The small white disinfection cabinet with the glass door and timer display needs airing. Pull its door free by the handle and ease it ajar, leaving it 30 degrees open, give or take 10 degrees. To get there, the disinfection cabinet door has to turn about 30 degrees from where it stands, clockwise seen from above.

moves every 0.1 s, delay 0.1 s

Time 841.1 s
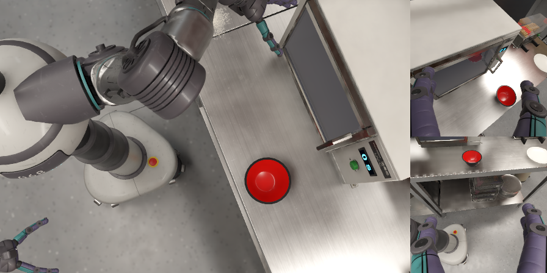C582 R424703223576563515527489404083t500450596i508549597m492549597e347642221 L534670321576559474476489404083t500550596i508451597m492451597e486622284

hold
L503502498500499501500t500496500i500504500m500504500
L509505494501496502500t500493500i500507500m500507500
L516508488501494503500t500490500i500510500m500510500
L521512482501492504500t500489500i500510500m500510500
L525517476501490505500t500491500i500511500m500511500
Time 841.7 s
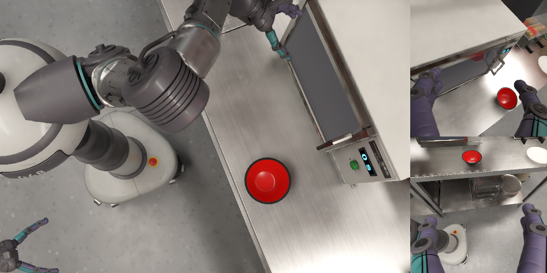C582 R424703223576563515527489404083t500450596i508549597m492549597e347642221 L540674316576563481484489402068t500540596i508461597m492461597e488625277

L527522469502489506500t500493500i500511500m500511500e505525465
L526527465502489506500t500495500i500511500m500511500e503529463
L522531463502489506500t500495500i500504500m500504500e499529466
L518533462501489506500t500494500i500504500m500504500e496528470
L514535463501489505500t500497500i500501500m500501500
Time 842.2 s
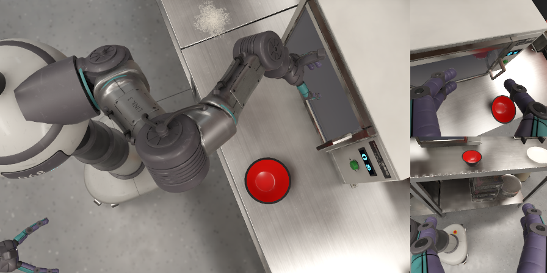C582 R424703223576563515527489404083t500450596i508549597m492549597e347642221 L553689297570572499506492401047t500531596i508472597m492472597e488640259

L511537464502489505500t500491499i500511498m500511498
L509538466502489506500t500502500i500502500m500502500
L508540468501489506500t500500499
L509542470501489506500t500495499i500501500m500501500e504526490
L510540476501490505500t500498500i500498500m500498500e508529493
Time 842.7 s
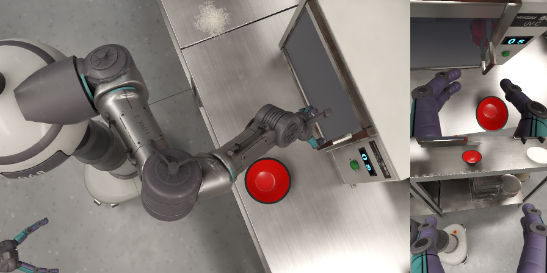C582 R424703223576563515527489404083t500450596i508549597m492549597e347642221 L558711279560578515527497404039t500527596i508477597m492477597e488654250

L511535484501492504500e510529497
L511527491501494503500
L510519497500496502500
L507511500
hold
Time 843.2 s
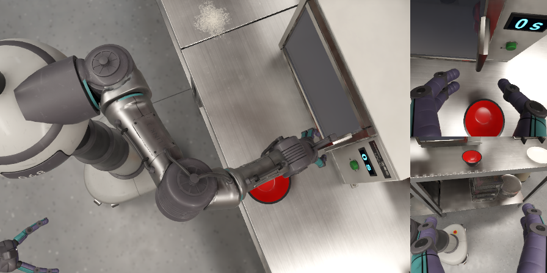C582 R424703223576563515527489404083t500450596i508549597m492549597e347642221 L563724275555581522536500407039t500526596i508475597m492475597e492665250

hold
hold
hold
L507509502t500498500i500502500m500502500
L513518504t500495500i500505500m500505500
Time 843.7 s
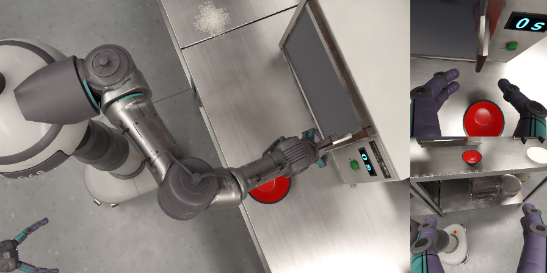C582 R424703223576563515527489404083t500450596i508549597m492549597e347642221 L565726275555581521537500407039t500526596i508475597m492475597e494667251

L515521506t500495500
L514520506t500495500i500505500m500505500
L511516504t500495500i500505500m500505500
L508511503t500495500i500505500m500505500
L504506502t500494500i500505500m500505500
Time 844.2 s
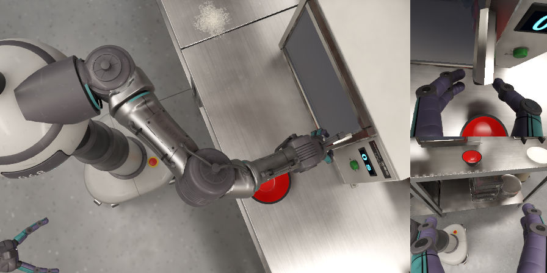C582 R424703223576563515527489404083t500450596i508549597m492549597e347642221 L571736277555581521537500407024t500518596i508483597m492483597e500676255

Lt500494500i500505500m500505500
Lt500494500i500505500m500505500
Lt500494500i500505500m500505500
Lt500496500i500505500m500505500
Lt500498499i500502500m500502500
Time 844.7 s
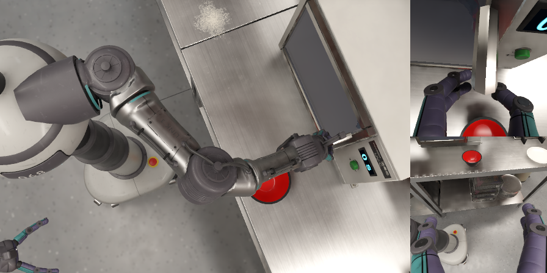C582 R424703222576563515527489404083t500450596i508549597m492549597e347642221 L572736277555581521536500407012t500512597i508489597m492489597e500676256

Lt500493497i500503499m500504499
Lt500487493i500507496m500508496
Lt500482490i500511494m500512494
Lt500482490i500510495m500513494
Lm500513494
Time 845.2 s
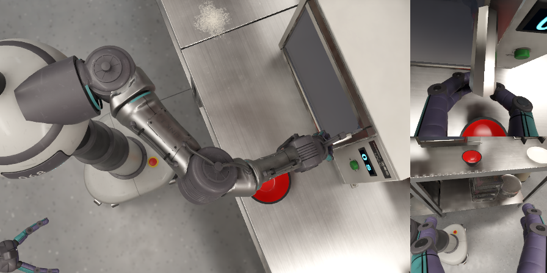C582 R424703222576563515527489404083t500450596i508549597m492549597e347642221 L572736277555581521536500407006t500510595i508494595m492490596e500676256

L497499500i500507497
L494499499500502500500
L490499499500503500500
L487499498500504500500
L484499498500506500500
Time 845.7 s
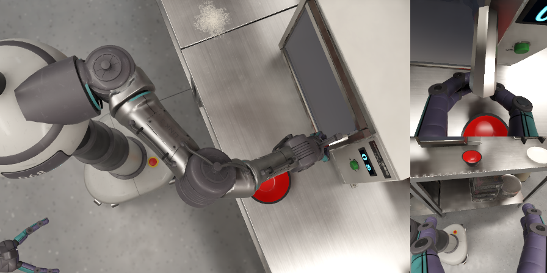C582 R424703222576563515527489404083t500450596i508549597m492549597e347642221 L568736276555581519533500405006t500510595i508494595m492490596e499673254

L481499498500507500500
L478499498500507500500
L475499498500508500500
L474499499500509500500
L475499500500509499500
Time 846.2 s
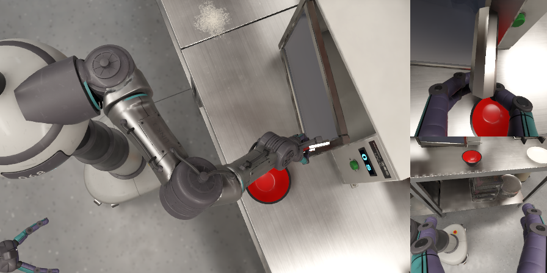C582 R424703222576563515527489404083t500450596i508549597m492549597e347642221 L556736275557581511518500402006t500510595i508495595m492490596e491670249

L475499501500509499500
L475499502500509500500
L477499503500508500500
L480499503500507500500
L483499503500506500500
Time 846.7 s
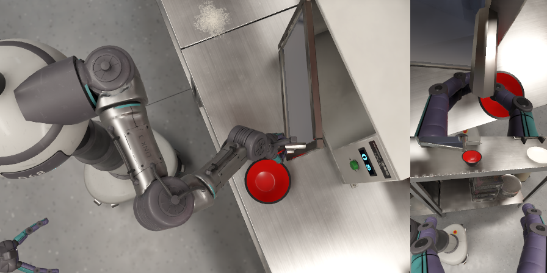C582 R424703222576563515527489404083t500450596i508549597m492549597e347642221 L544736275559581502503500400006t500510595i508495595m492490596e480676243

L486499503500505500500
L489499503500504500500
L493499503
L496499502500501500500
hold
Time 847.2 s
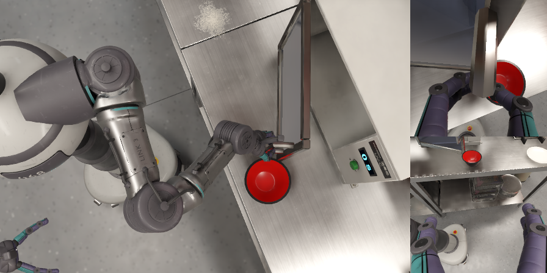C582 R424703222576563515527489404083t500450596i508549597m492549597e347642221 L539736276559581498497500400006t500510595i508495595m492490596e477677242

Lm500514493
hold
Lt500487494i500505498m500511496
Lt500495498i500502499m500504499
Lt500501500i500499500m500499500
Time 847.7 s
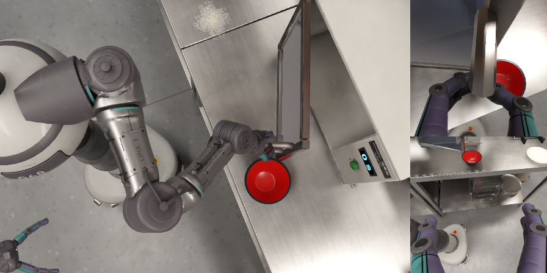C582 R424703222576563515527489404083t500450596i508549597m492549597e347642221 L539736276559581498496501400007t500510596i508494595m492490596e477678242

hold
L500500501i500499500m500499500
Lt500500499i500499500m500499500
Lt500502499i500497500m500497500
Lt500504500i500493501m500495501
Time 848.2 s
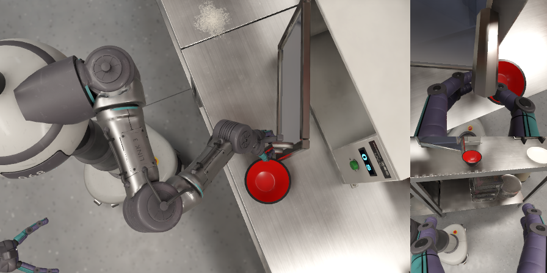C582 R424703223576563515527489404083t500450596i508549597m492549597e347642221 L539736276559581498496500400011t500513596i508493595m492489596e477678242

Lt500505500i500492501m500495500
Lt500503500
L499500500t500501500i500496501m500498500
L493499500500499501500t500504501i500494501m500496501
L486499500500498501500t500507501i500491501m500493501
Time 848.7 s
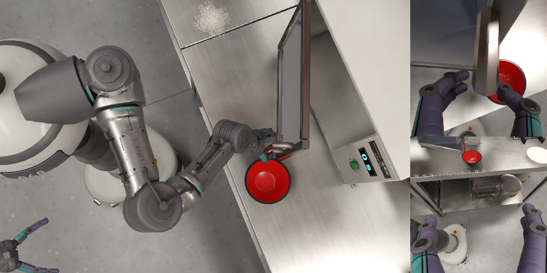C582 R424703223576563515527489404083t500450596i508549597m492549597e347642221 L538736276558581499497500400023t500518596i508484596m492483597e476677242

L478500500499497502500t500510500i500489500m500490500
L472500500499496503500t500511500i500488500m500488500
L465500498500495503500t500511500i500488500m500488500
L462499497500495503500t500508500e473484496
L468499498500496503500e480483498
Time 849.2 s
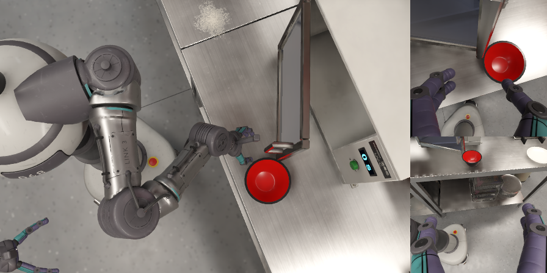C582 R424703223576563515527489404083t500450596i508549597m492549597e347642221 L521736275555584502505500400053t500532596i508468597m492468597e464673240

L477500498500497502500e490482500
L488500499
hold
hold
L500500500
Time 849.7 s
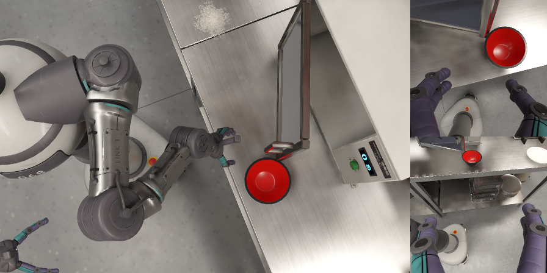C582 R424703223576563515527489404083t500450596i508549597m492549597e347642221 L515736275553585504507500400056t500534596i508466597m492467597e461668240

hold
hold
hold
hold
hold
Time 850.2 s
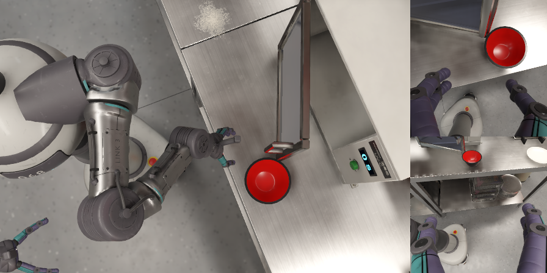C582 R424703223576563515527489404083t500450596i508549597m492549597e347642221 L515736275553585504507500400056t500534596i508466597m492467597e461668240

hold
hold
hold
hold
hold
